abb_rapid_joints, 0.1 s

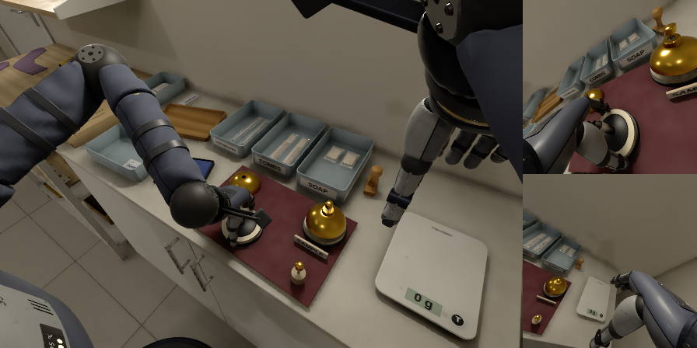R joints 123 53 -80 102 -91 97 -131, 500 -245 1205, 0 0 -100, 100 0 0, 96, tips 15 -12 123, 21 106 124, 4 106 125, -13 107 122, -28 104 102. L joints 106 13 -111 116 68 -92 133, 458 29 891, 0 0 -100, -88 -48 0, 84, tips 16 3 125, 23 -96 125, 6 -97 125, -10 -43 56, -22 -42 51. Torso joints 618. Camera 265 -272 1409, 46 52 -72, 71 -70 -5
T_ROB_R: MoveAbsJ [123.2,53.4,-79.9,102.4,-90.6,97.4,-131.2], vmax, fine, tool0;
T_ROB_R: g_MoveTo 96.0;
T_ROB_R: Set_thumb [14.9,-12.0,123.1];
T_ROB_R: Set_index [21.1,105.6,124.2];
T_ROB_R: Set_middle [3.9,106.3,125.3];
T_ROB_R: Set_ring [-12.5,106.7,121.6];
T_ROB_R: Set_little [-28.1,104.3,102.2];
T_ROB_L: MoveAbsJ [105.8,12.9,-110.9,116.3,68.2,-92.4,132.8], vmax, fine, tool0;
T_ROB_L: g_MoveTo 84.3;
T_ROB_L: Set_thumb [15.6,2.6,124.6];
T_ROB_L: Set_index [23.4,-96.0,125.3];
T_ROB_L: Set_middle [6.1,-97.4,125.5];
T_ROB_L: Set_ring [-10.4,-42.8,55.8];
T_ROB_L: Set_little [-22.1,-41.5,51.0];
Set_torso [617.7];

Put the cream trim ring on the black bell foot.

T_ROB_R: MoveAbsJ [123.2,53.4,-79.9,102.4,-90.7,97.4,-131.3], vmax, fine, tool0;
T_ROB_L: MoveAbsJ [105.7,12.9,-110.9,116.3,68.2,-92.3,132.8], vmax, fine, tool0;
T_ROB_L: g_MoveTo 69.8;
T_ROB_L: Set_thumb [14.7,-14.5,125.7];
T_ROB_L: Set_index [22.1,-85.1,126.5];
T_ROB_L: Set_middle [6.0,-92.2,126.0];
T_ROB_L: Set_ring [-10.7,-43.1,55.7];
T_ROB_L: Set_little [-21.6,-41.5,50.9];
